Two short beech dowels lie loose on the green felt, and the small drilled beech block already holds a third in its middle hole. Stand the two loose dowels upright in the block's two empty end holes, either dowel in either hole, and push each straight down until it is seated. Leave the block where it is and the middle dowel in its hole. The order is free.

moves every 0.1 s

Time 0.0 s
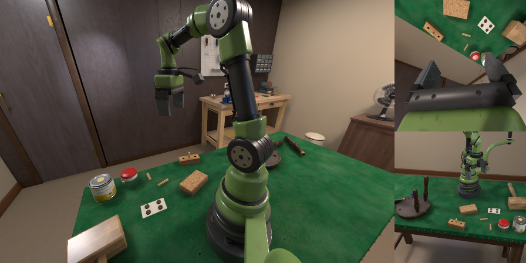C524 R480534368500600500469500405094

R500500500500500500460
R498504501499499498460
R495510503497498494460
R489525507495495487460
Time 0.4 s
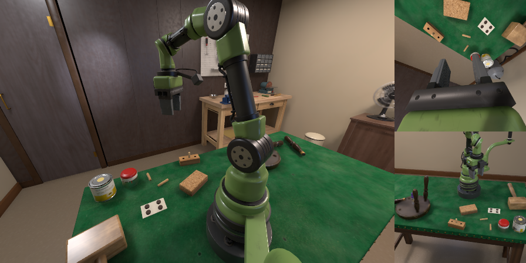C524 R479535368503600498470499404037

R483542510492491478500
R479558510493484470500
R477569506496477465500
R482571499502469464500
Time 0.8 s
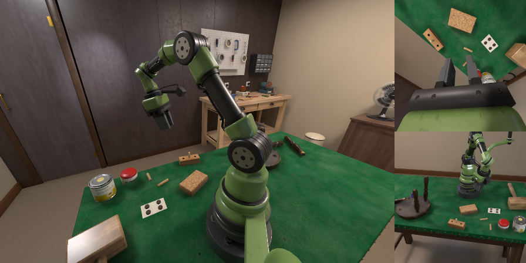C524 R473553371535594495487499401026

R488568492509461466500
R495566486511457467500
R499568482511456467500
R498571483510458468500
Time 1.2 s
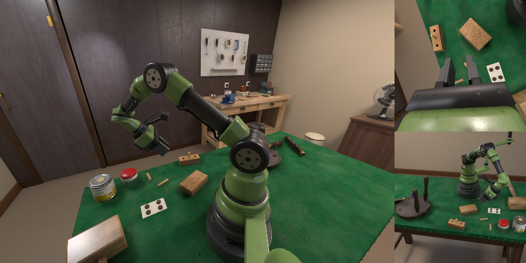C524 R471574367562574526533506406026

R493572486510459470500
R486566491508463477500
R480557495506469485500
R481544498503478492500
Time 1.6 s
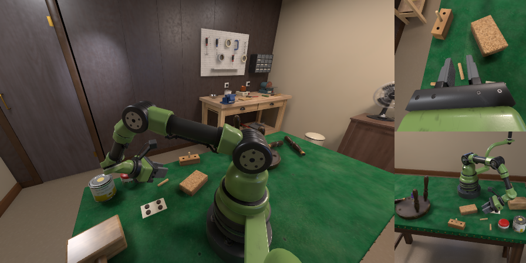C524 R467595364562554557567501426026

R486532500501487497500
R493520501
R497511500
hold
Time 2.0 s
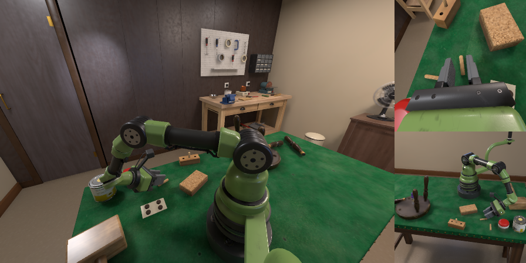C524 R464601364559552562573500431026

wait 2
R500501500
R500507501
R500513501499499500500
R500515501
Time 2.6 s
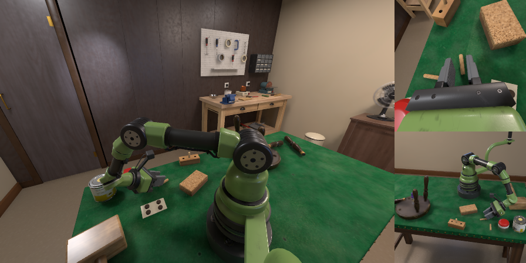C524 R464603364558553562573500432026

R500513500
R500508500
hold
hold
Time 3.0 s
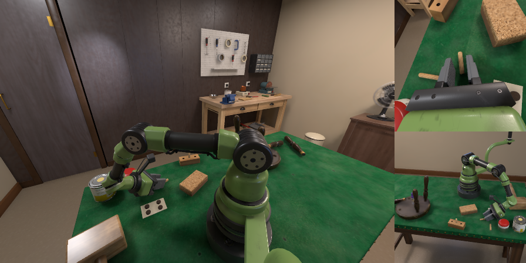C524 R464606364558553562573500432026

hold
R500500500500500500474
hold
hold
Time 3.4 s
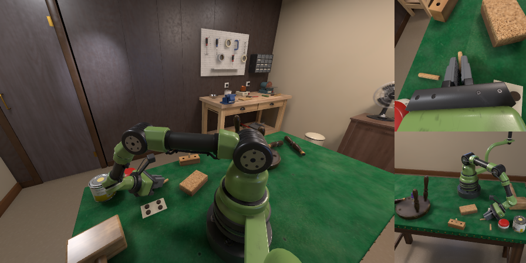C524 R464606364558553562573500432008

hold
R500499500
R502493498499500499500
R506486496496501498500
R517477492486502496500
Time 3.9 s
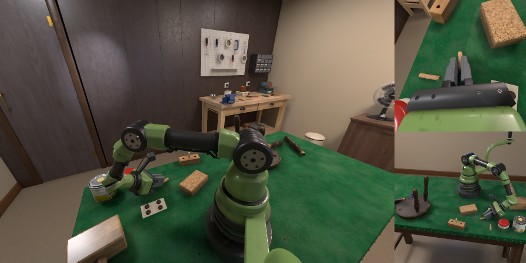C524 R465605364558553562573498432008

R530471493475504495500
R537471508465506501500
R538474527460509509500
R536478547462510517500
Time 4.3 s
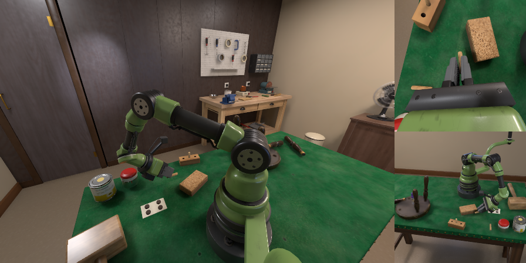C524 R476595367560573534569474433008

R534481559466510523500
R536483563472508526500
R539486562475507528500
R541489556477506530500
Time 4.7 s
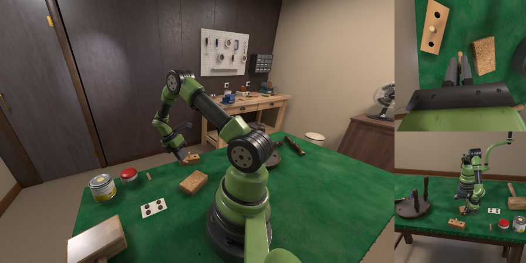C524 R487590385539592501570471435008

R540492549477505532500
R534496543479505535500
R526499538482505537500
R517503533487505536500
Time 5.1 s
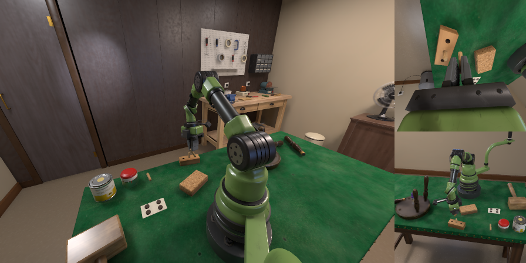C524 R497589398502597477575484436008

R510505529491504532500
R506508522495503524500
R503510515498502515500
R502509508499502508500
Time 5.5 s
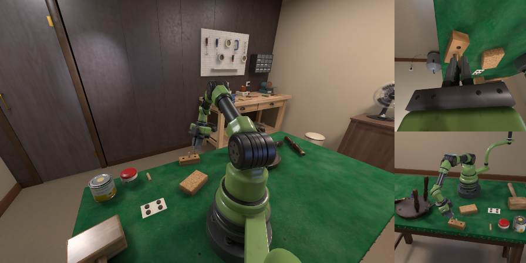C524 R499592405476593472575499434008

hold
hold
R500500500
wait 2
R499503499
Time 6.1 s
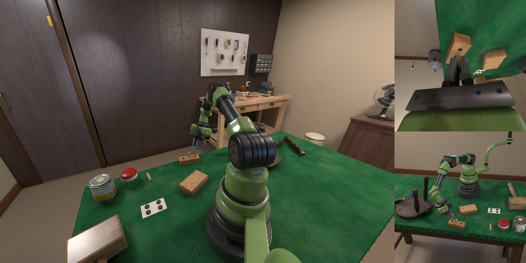C524 R500592405474593472574500433008

R499505499
R499507499
R500505499
R500504499
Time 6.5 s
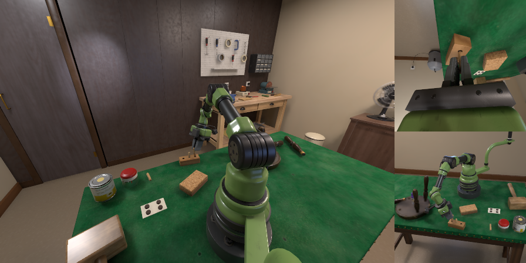C524 R499594405474592472574500433008

R500503499
R500503500498500502500
R500502500497500504500
R501502501497500504500
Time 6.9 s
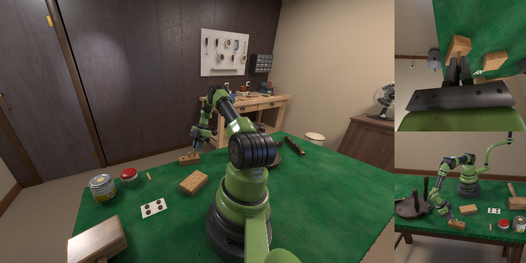C524 R499595405472591470574501433008

hold
hold
hold
hold
R501502501494500504500
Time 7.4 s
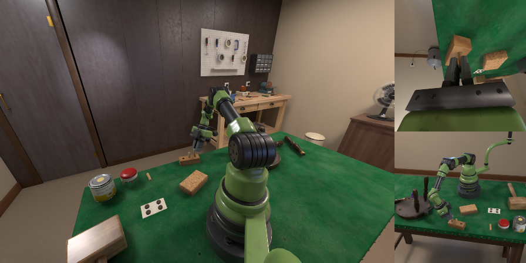C524 R500595405471591469574501433008

R502504503490500508500
R502508503490500508500
R502511502
R501512500
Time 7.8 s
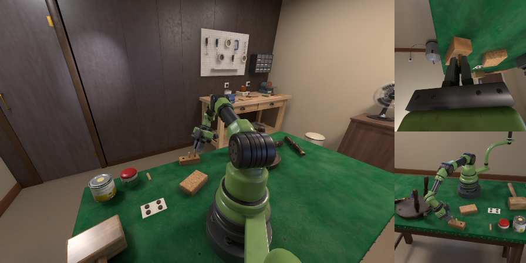C524 R500597406465586462574500433008

R501512500
R500508500
hold
hold
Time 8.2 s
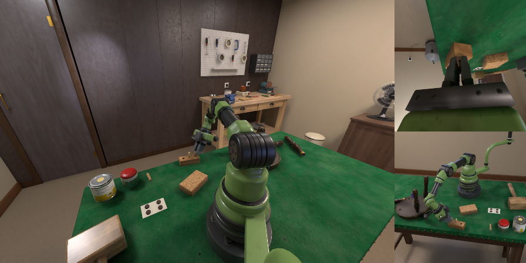C524 R500600406464585461574500433008

hold
R500501500500500500518
hold
hold
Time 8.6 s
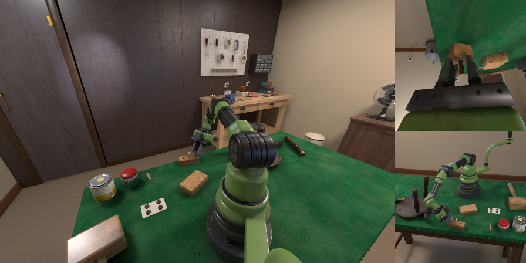C524 R500600406464585461574500433026

hold
R500496501501500500500
R501489503
R500478508506497499500
R496465514514494497500
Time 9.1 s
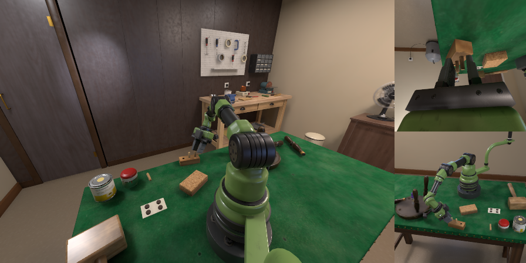C524 R500598407465585462575501433026

R486463518524489495500
R473471518532483495500
R460488514537479495500
R451503509538478497500
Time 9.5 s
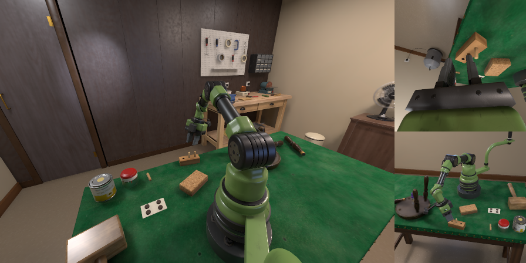C524 R492589412475596488586517452026

R445513502538479498500
R444519496537480500500
R445523488535482500500
R450524482534485499500
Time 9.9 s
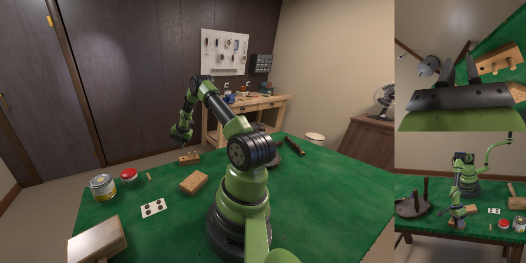C524 R475594411475595521594529481026

R456523474534487498500
R464520466535488495500
R470514458537487492500
R475507451539484489500
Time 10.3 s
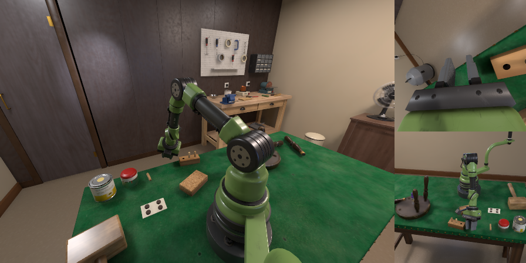C524 R464600402475584547596528501026

R477500445539480488500
R474494441537474489500
R472493442532472491500
R471496447525473494500
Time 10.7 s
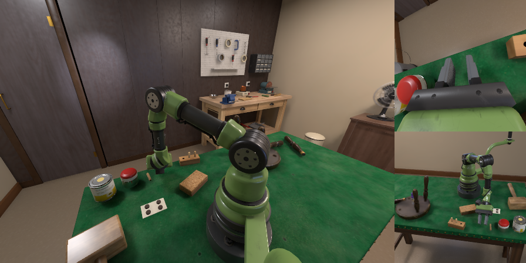C524 R455600382467561572593507536026

R475501457517478497500
R481505470510484499500
R488506483505490500500
R494505492
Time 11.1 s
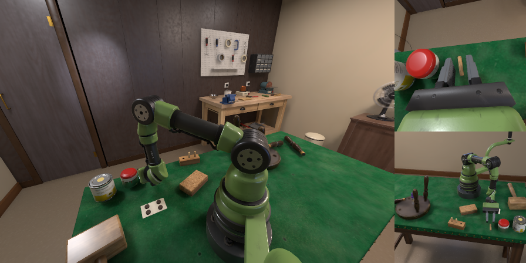C524 R449601373456553573586500551026

hold
hold
hold
hold
R500506500
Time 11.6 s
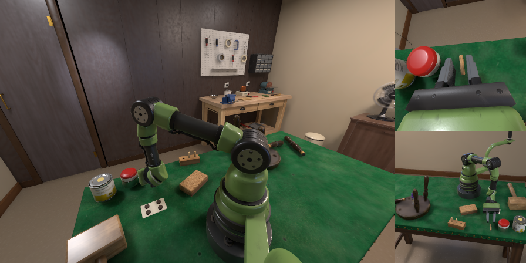C524 R449601372455553572585500553026

R500512500
R500515500
R500514500
hold
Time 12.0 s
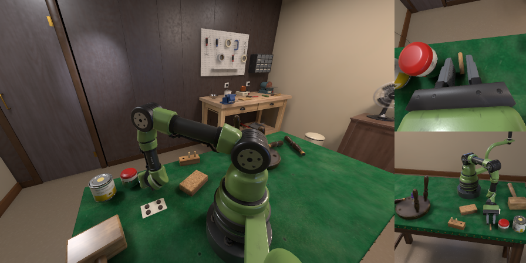C524 R449606373455553572585500553026

hold
hold
hold
R500500500500500500474
hold
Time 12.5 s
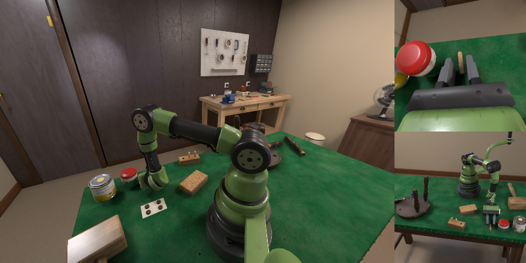C524 R449606373455553572585500553026

hold
hold
hold
R502496502499503502500
R506492504498509506500
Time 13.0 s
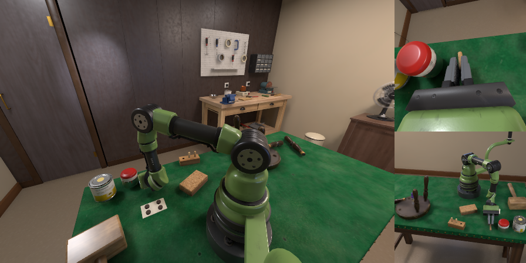C524 R449606373455553572585500553008

R512487508496519513500
R518486512495529521500
R523485514494537528500
R526486515495542533500
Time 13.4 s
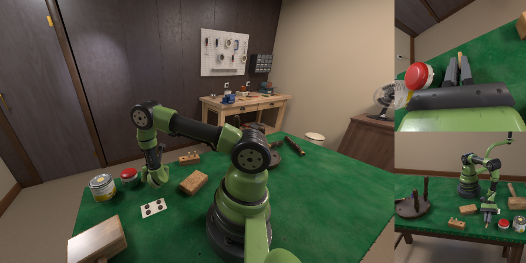C524 R454601376468549581594524524008

R526487515496544536500
R525488514497545538500
R523489512498545540500
R522489511499545540500
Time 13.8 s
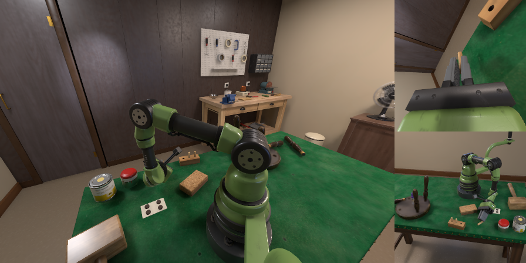C524 R462597381491543590577560479008

R519490510500544541500
R518491509500544540500
R516491509501544540500
R514491509500544540500
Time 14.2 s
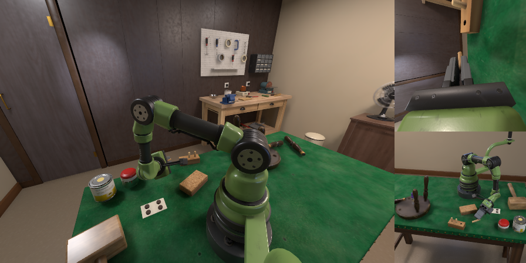C524 R468594384516544588527584453008

R513491510500544540500
R513492511500544540500
R514492512500545539500
R514492512500545538500
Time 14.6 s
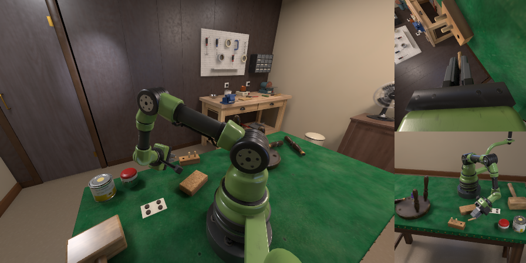C524 R472592387535555576466583455008

R515493512500545538500
R515494512500546537500
R515495512500546537500
R514496512501547536500
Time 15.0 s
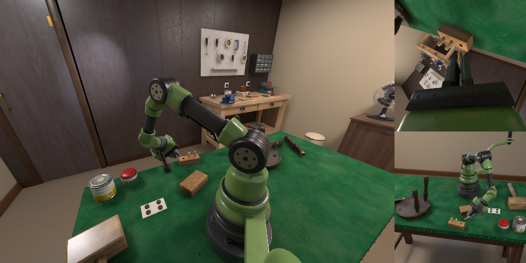C524 R477590391542572556420559485008

R514497511502547535500
R512498511502548535500
R510499511503547533500
R508501512503545531500
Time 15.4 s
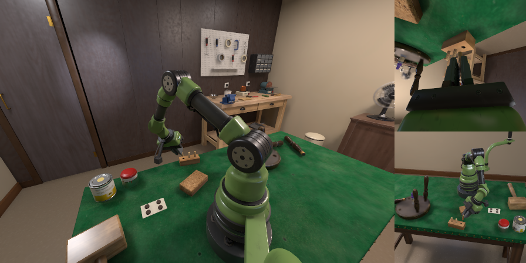C524 R481589394536586537409525532008

R506502512503539527500
R504505510503533522500
R503507507503524516500
R501508505502516510500
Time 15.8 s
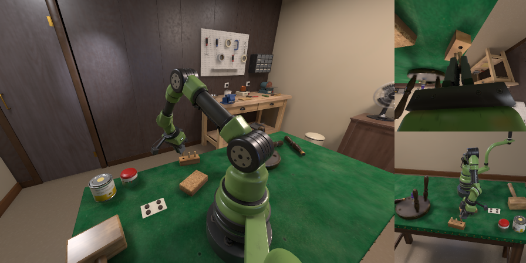C524 R482591397527592529422503563008

R501506503501509506500
hold
hold
hold
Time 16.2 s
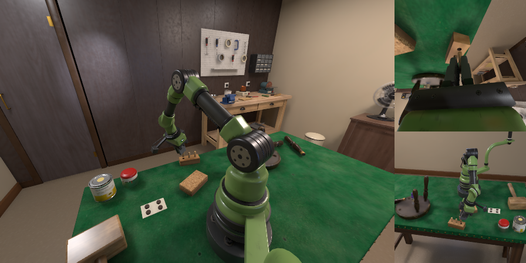C524 R482592398525593528426500567008

hold
R500504500
R500507499500499499500
R500508499
R500506500
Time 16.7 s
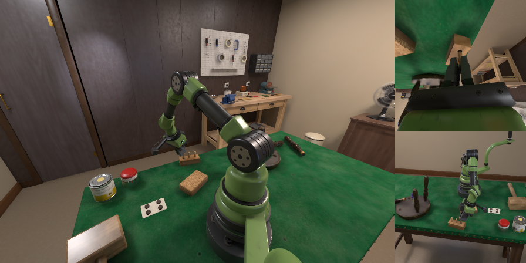C524 R482594398525593528425500567008

R501504501500500500500
hold
R501502500502500498500
R499502499504500496500
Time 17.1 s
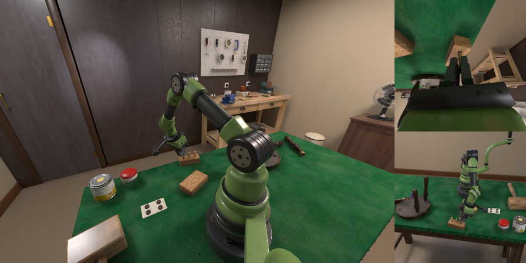C524 R483595398526592529425500566008

hold
hold
R500501500
R500501500501500500500
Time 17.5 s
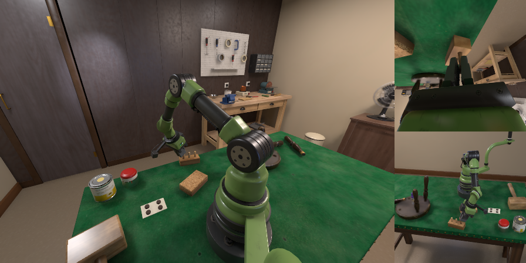C524 R482595398528591531425501566008

hold
R500500500
hold
R500500500501500499500
R499502498505500495500
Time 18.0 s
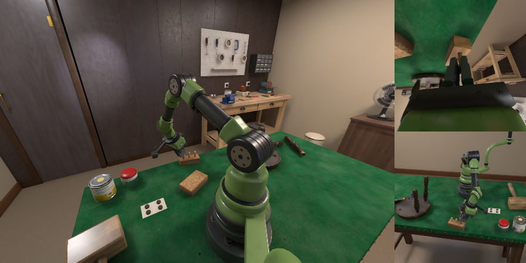C524 R482595398528590532425500567008

R497504497509500492500
R497508497509500492500
R498511499
R499512500
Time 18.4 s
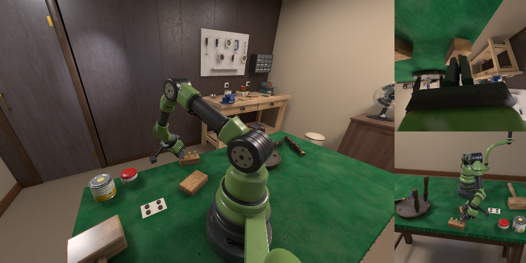C524 R482597397535586538425500567008

R500512500
hold
hold
hold
